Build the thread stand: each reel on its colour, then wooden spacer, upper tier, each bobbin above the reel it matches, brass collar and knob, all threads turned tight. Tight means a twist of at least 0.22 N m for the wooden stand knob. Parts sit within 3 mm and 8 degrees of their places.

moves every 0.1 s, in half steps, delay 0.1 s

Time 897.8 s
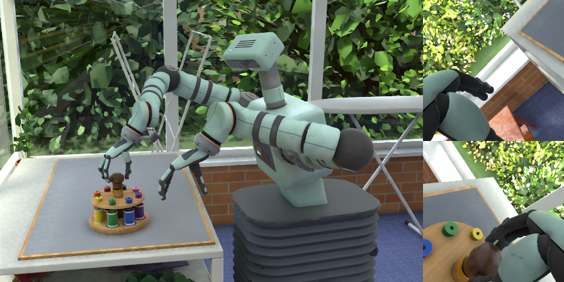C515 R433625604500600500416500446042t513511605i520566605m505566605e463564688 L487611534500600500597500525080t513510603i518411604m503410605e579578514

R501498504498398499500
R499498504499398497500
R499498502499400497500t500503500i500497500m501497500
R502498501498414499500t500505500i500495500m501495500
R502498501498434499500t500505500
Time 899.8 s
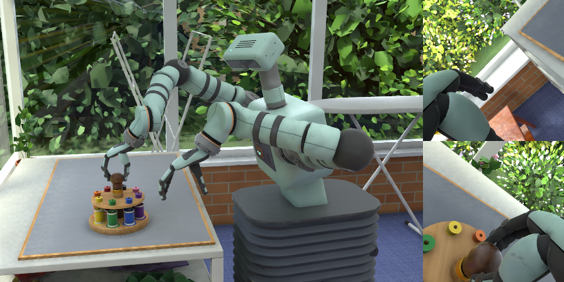C515 R433625604500600499404500529033t511515604i520561605m506561605e472557670 L487611534500600500597500525080t513510603i518411604m503410605e579578514

R502496501502566501500t503519496i499493499
R504496501500536500500t504519496
R504498501500512500500t504518496
hold
hold
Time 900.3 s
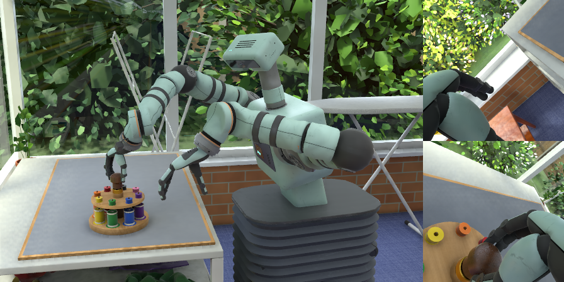C515 R433625604499600500424499565033t511515604i520560605m506561605e478560656 L487611534500600500597500525080t513510603i518411604m503410605e579578514

R502496501501496498500t503513498i499495499m499495499
R502496501501494498500t501504500i500498500m500498500
Rt500499500i500501500m500501500
R502498501498494499500t500499500i500501500
R504498501498472499500t500499500i500502500m500502500
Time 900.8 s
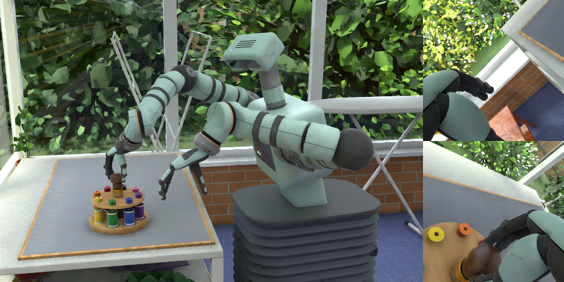C515 R432625604499600500422499562036t511513605i521561606m505562606e478560656 L487611534500600500597500525080t513510603i518411604m503410605e579578514

R503498503501448498500t500498500i500503500m500503500
R503498503501424498500t500496500i500504500m500504500
R503498503500406500500t500497500i500504500
R503496503498398499500t501500500
R501496503499398497500
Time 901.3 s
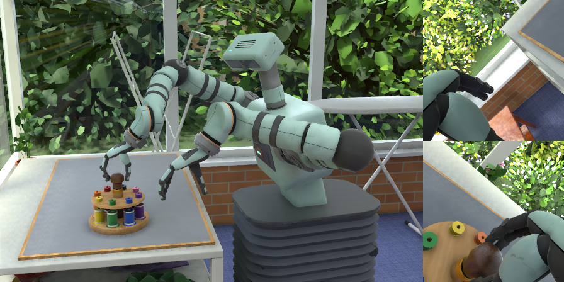C515 R433625604500600500400500502043t511510605i521566606m505566606e471557671 L487611534500600500597500525080t513510603i518411604m503410605e579578514

R501498503501398498500
R501498503500398500500t501501500e464556576
R501498504498398499500
R501498504499398497500
R499498504499398497500
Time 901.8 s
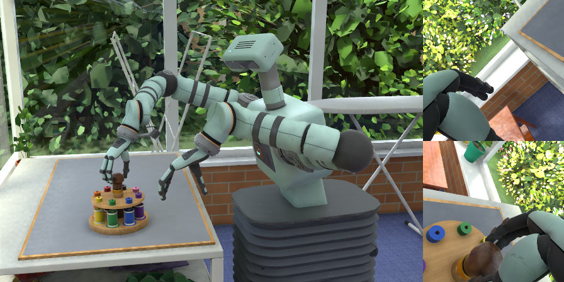C515 R433625604500600501443501418043t512512605i521567606m505566606e460569694 L487611534500600500597500525080t513510603i518411604m503410605e579579514

R499498502498400499500t501503500i499497500m500497500
R502498501498416499500t501505500i499495500m500494500
R502498501499436497500i500494500
R501498503498462499500t500505500i500494500m500495500
R503500503500492500500t500505499i500497499m500497499
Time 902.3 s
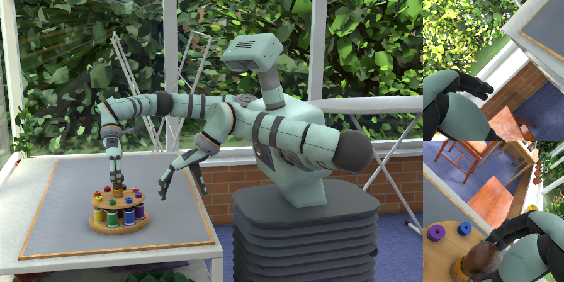C515 R432625604501600500516500401035t513515605i520563606m505562606e456586693 L487611534500600500597500525080t513510603i518411604m503410605e579579514

R503500503500526500500t500515497i499493498m500493497
R502498505500554500500t501521495i499490498m500491497e503468527
R501496504500578500500t503523494i499490498m500490497
R501498503500594500500t504524493i498488497m499488496
R503498503500600500500
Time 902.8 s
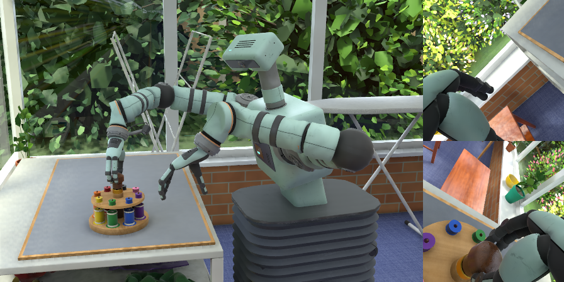C515 R432625604501600500472500404032t512517604i521562605m506562605e457580697 L487611534500600500597500525080t513510603i518411604m503410605e579578514

R504498501500604500500t503522494
R502498501499604502500t503521494m500489496
R501496503499604502500t503520495i499489498m501490497
R501496503502604501500t503520495i499490498e544452403
R502496501502604501500t503519495m500491497
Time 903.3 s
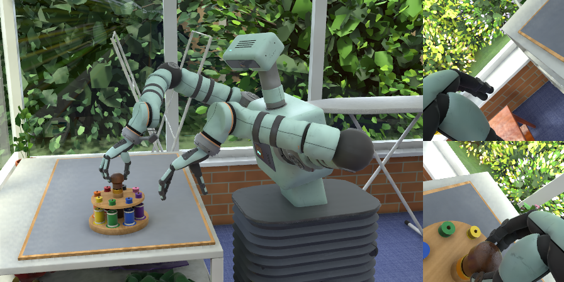C515 R433626604501600499404501470032t512517604i520562605m505561605e464561686 L487611534500600500597500525080t513510603i518411604m503410605e579578514

R502496501501604503500i499491498
R501496503501602503500t503518496m500492498
R501496503502586501500
R502496501500564500500t502514497i499494499m500494498
R502496501500534500500t501505500i500498500m500498500
